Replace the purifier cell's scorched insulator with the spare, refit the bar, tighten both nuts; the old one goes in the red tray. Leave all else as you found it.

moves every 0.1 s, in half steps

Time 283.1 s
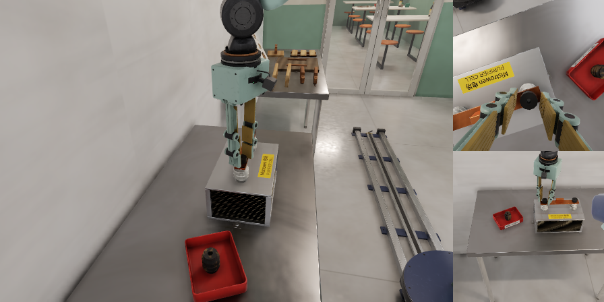C530 R508602417500600500436500423043e609454422

R500500500500430500475
R500500500500462500500
R500500500500506500500
R500500500500550500500
R500500500500578500500
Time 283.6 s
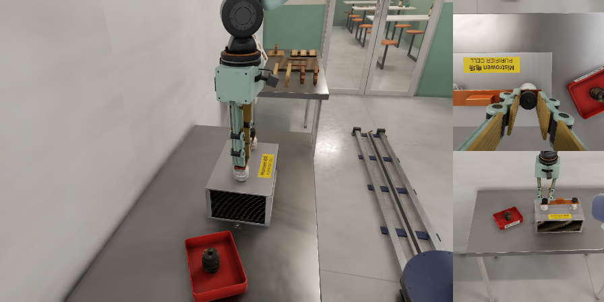C530 R508602416500600500457500410030e609454422

R500500500500588500500
R500500500500586500500
R502500501500586500500
R501500503500586500500
R501500503500586500500
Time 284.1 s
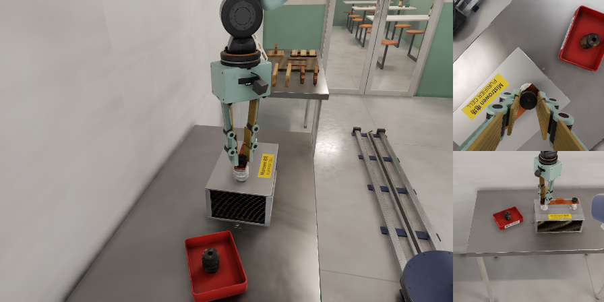C530 R508602416500600500406500465030e608455422

R501500503500586500500
R502500501500586500500
R502500501500586500500
R504500501500586500500
R504500501500586500500
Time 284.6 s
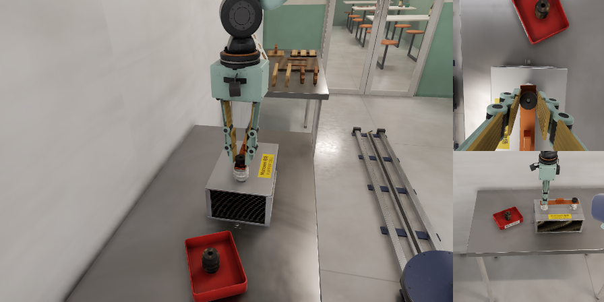C530 R508602416500600500406500533030e608455422

R504500501501586498500
R504500501501586498500
R504500501501586498500
R504500501500584500500
R504500501501586498500
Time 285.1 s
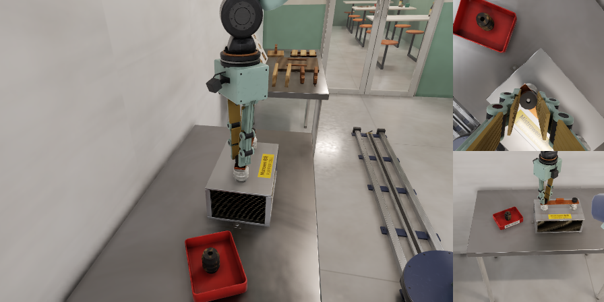C530 R508602416500600500456500590030e608454422

R504500501501586498500
R504500500501586498500
R504500500500586500500
R504500500500586500500
R504500500499586497500
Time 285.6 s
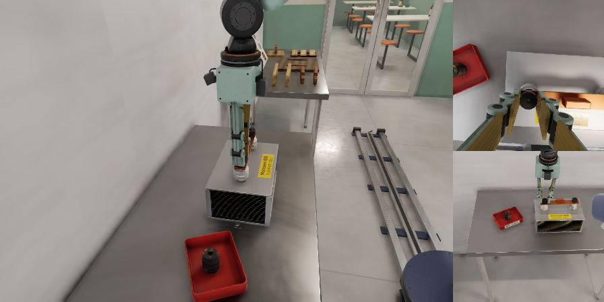C530 R508602417499600500538500593030e609454422

R504500500499586497500
R504500500498586499500
R504500500500584500500
R504500500500584500500
R503500499500586500500
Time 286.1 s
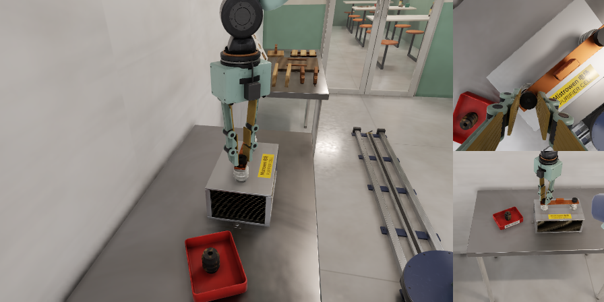C530 R508602417500600500591500541030e608454422

R503500499500586500500
R503500499500586500500
R503500499498588499500
R503500499498590499500
R503500499500590500500
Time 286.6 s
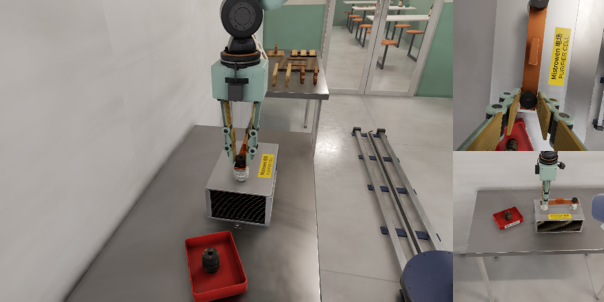C530 R508602417500600500594500467031e608455422

R503500499500588500500
R503500499500564500500
hold
R503500499501510498500
hold
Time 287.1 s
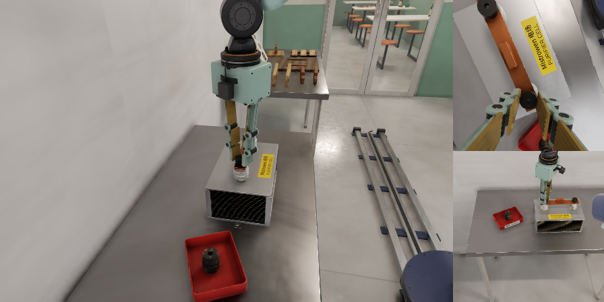C530 R508602417500600500572500430030e608455422

hold
R503500499500530500500
R503500499500556500500
R503500499500546500500
hold
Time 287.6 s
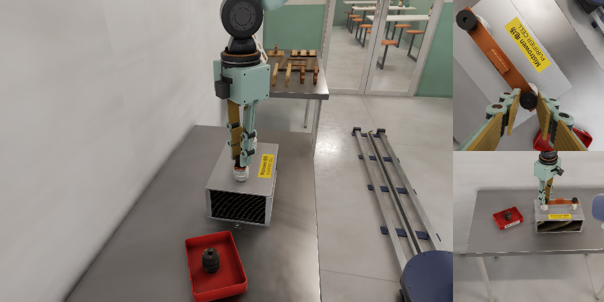C530 R508602417500600500552500414030e608455422

R501500498498504499500
hold
hold
R501500498500498500519
hold
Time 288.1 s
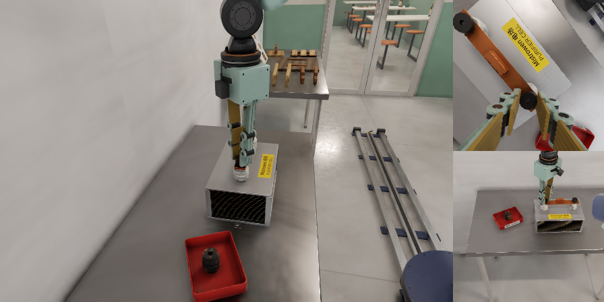C530 R508602417500600500550500413030e608455422

hold
R500500500
hold
R500500500500500500500
R500496500
R500474500
